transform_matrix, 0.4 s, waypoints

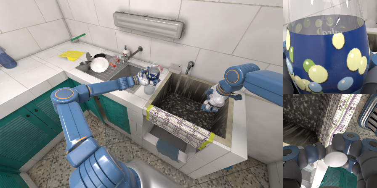R 535 -67 1132, 19 11 -98, -96 -21 -21, 13, tips 0 -17 106, 17 12 106, -21 26 110. L 609 277 1119, 79 -61 2, -59 -77 -24, 63, tips 0 44 116, 15 -42 117, -15 -42 117. Camera 49 41 1580, 59 35 -73, 52 -86 0
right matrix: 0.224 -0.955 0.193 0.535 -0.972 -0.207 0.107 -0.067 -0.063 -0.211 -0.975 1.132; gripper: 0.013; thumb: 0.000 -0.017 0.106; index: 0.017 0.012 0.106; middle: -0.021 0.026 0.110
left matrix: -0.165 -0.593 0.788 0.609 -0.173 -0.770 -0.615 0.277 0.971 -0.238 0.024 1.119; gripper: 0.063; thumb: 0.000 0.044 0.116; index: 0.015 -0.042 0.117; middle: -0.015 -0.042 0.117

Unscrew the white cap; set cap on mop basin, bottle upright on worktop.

right matrix: 0.016 -0.995 0.102 0.550 -0.997 -0.009 0.071 -0.180 -0.070 -0.103 -0.992 1.046; gripper: 0.000; thumb: -0.001 -0.015 0.105; index: 0.010 0.016 0.109; middle: -0.010 0.018 0.105
left matrix: -0.053 -0.488 0.871 0.658 -0.087 -0.867 -0.491 0.324 0.995 -0.102 0.003 1.108; gripper: 0.048; thumb: 0.000 0.027 0.112; index: 0.015 -0.029 0.115; middle: -0.014 -0.029 0.115
